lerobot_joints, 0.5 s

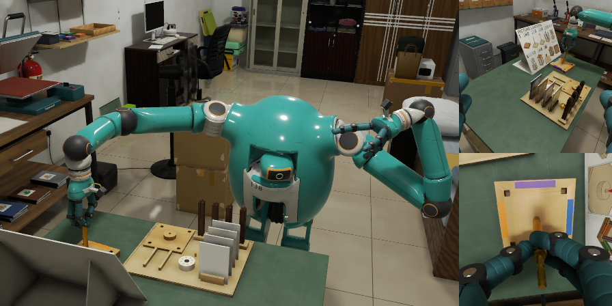R joints 82 77 -56 70 -89 94 -165, 549 -460 145, 1 1 -100, 100 -5 1, 0, tips 0 -10 145, 12 2 144, -12 13 146. L joints 34 60 63 142 -60 89 -71, 279 247 414, 59 -75 -29, -78 -62 2, 126, tips 0 75 145, 12 -74 147, -12 -74 147. Torso joints 452. Base. Camera 1492 263 873, -88 -27 -40, -31 95 4
{"right_j1.pos": 81.6, "right_j2.pos": 76.8, "right_j3.pos": -56.1, "right_j4.pos": 69.8, "right_j5.pos": -89.0, "right_j6.pos": 94.1, "right_j7.pos": -164.8, "right_grip.pos": 0, "right_thumb_x.pos": 0.0, "right_thumb_y.pos": -9.6, "right_thumb_z.pos": 145.0, "right_index_x.pos": 11.5, "right_index_y.pos": 2.5, "right_index_z.pos": 144.3, "right_middle_x.pos": -11.5, "right_middle_y.pos": 12.6, "right_middle_z.pos": 146.5, "left_j1.pos": 34.4, "left_j2.pos": 60.0, "left_j3.pos": 62.5, "left_j4.pos": 142.0, "left_j5.pos": -60.4, "left_j6.pos": 89.3, "left_j7.pos": -71.4, "left_grip.pos": 100, "left_thumb_x.pos": 0.0, "left_thumb_y.pos": 75.1, "left_thumb_z.pos": 145.4, "left_index_x.pos": 11.5, "left_index_y.pos": -74.1, "left_index_z.pos": 146.5, "left_middle_x.pos": -11.5, "left_middle_y.pos": -74.1, "left_middle_z.pos": 146.5, "t1.pos": 452.0, "forward.pos": 0.0, "left.pos": 0.0, "turn_left.pos": 0.0}

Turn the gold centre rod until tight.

{"right_j1.pos": 81.8, "right_j2.pos": 76.0, "right_j3.pos": -56.0, "right_j4.pos": 69.3, "right_j5.pos": -89.5, "right_j6.pos": 94.5, "right_j7.pos": -121.0, "right_grip.pos": 0, "right_thumb_x.pos": 0.0, "right_thumb_y.pos": -0.1, "right_thumb_z.pos": 140.8, "right_index_x.pos": 11.5, "right_index_y.pos": 2.2, "right_index_z.pos": 144.8, "right_middle_x.pos": -11.5, "right_middle_y.pos": 1.7, "right_middle_z.pos": 142.6, "left_j1.pos": 34.4, "left_j2.pos": 60.0, "left_j3.pos": 62.5, "left_j4.pos": 142.0, "left_j5.pos": -60.4, "left_j6.pos": 89.3, "left_j7.pos": -71.4, "left_grip.pos": 100, "left_thumb_x.pos": 0.0, "left_thumb_y.pos": 75.2, "left_thumb_z.pos": 145.4, "left_index_x.pos": 11.5, "left_index_y.pos": -74.1, "left_index_z.pos": 146.5, "left_middle_x.pos": -11.5, "left_middle_y.pos": -74.1, "left_middle_z.pos": 146.5, "t1.pos": 452.0, "forward.pos": -0.2, "left.pos": -0.2, "turn_left.pos": 0.0}
